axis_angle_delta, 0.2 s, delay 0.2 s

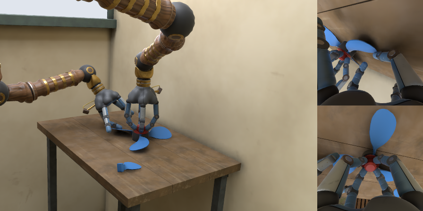R 664 106 61, 0 0 -100, -54 -84 0, 32, tips 0 -25 180, 27 0 180, 0 27 180, -26 0 179. L 657 235 35, 40 -53 -75, -46 60 -66, 31, tips 0 25 179, 146 0 157, 0 -25 179, -143 0 160. Base. Camera -171 -1041 550, 60 75 -27, 79 -61 7

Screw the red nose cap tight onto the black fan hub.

right position: -0.1 0.0 -0.3; rotation: 0.00 0.00 -1.00 33.7; gripper: 1.5; thumb: 0.0 1.9 -1.1; index: -2.7 0.0 -1.6; middle: 0.0 -2.6 -1.5; ring: 2.4 -0.1 -1.4
left position: 0.0 0.0 0.0; rotation: 0.99 0.11 0.05 0.1; gripper: 3.1; thumb: 0.0 0.0 0.0; index: 0.0 0.0 0.0; middle: 0.0 0.0 0.0; ring: -0.3 0.0 -0.3
base: 0.0 0.0 0.0
